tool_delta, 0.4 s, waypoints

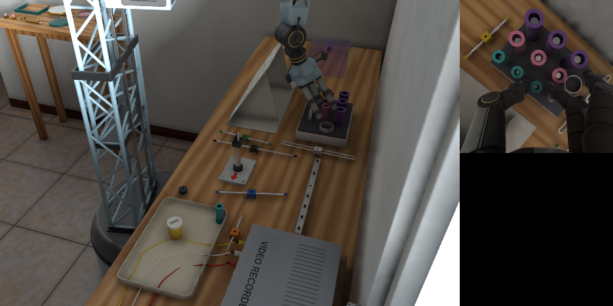R 300 827 1398, 38 92 9, 33 -4 -94, 17, tips 0 -22 175, 30 95 176, 0 19 178, -30 97 176. Camera 937, 0 61 79, 100 0 0

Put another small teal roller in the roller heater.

R505501489500500500503t500499500i500500500m500501500r500500500
